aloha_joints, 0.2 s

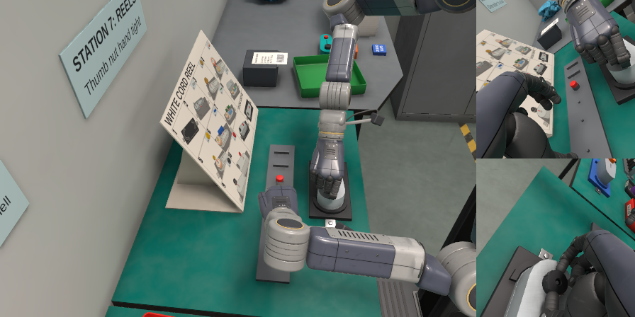R joints 33 65 -118 100 64 -33 -9, 336 27 56, 0 0 -100, 9 100 0, 13, tips 17 26 107, 18 66 108, 6 44 67, -10 40 59, -21 41 54. L joints 56 33 -56 80 83 -91 -81, 452 166 122, 4 -34 -94, -9 94 -34, 65, tips 15 -7 125, 24 -87 126, 7 -86 125, -10 -40 66, -21 -39 60. Torso joints 743. Base. Camera 459 691 794, 12 -72 -69, -99 -11 -6
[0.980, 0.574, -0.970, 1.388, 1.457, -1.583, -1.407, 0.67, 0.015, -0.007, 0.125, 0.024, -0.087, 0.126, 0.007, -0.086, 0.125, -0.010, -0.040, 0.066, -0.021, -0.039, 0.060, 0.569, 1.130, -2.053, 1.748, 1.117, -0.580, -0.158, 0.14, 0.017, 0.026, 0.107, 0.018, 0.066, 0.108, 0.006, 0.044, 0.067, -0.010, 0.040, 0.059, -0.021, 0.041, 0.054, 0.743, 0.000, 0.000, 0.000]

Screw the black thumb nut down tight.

[0.979, 0.574, -0.970, 1.389, 1.457, -1.583, -1.407, 0.68, 0.015, -0.007, 0.125, 0.024, -0.086, 0.125, 0.007, -0.086, 0.125, -0.010, -0.040, 0.065, -0.021, -0.039, 0.060, 0.592, 1.097, -2.047, 1.761, 1.032, -0.602, -0.074, 0.00, 0.019, 0.042, 0.101, 0.020, 0.049, 0.099, 0.006, 0.044, 0.066, -0.010, 0.041, 0.057, -0.021, 0.040, 0.052, 0.743, 0.000, 0.000, 0.000]
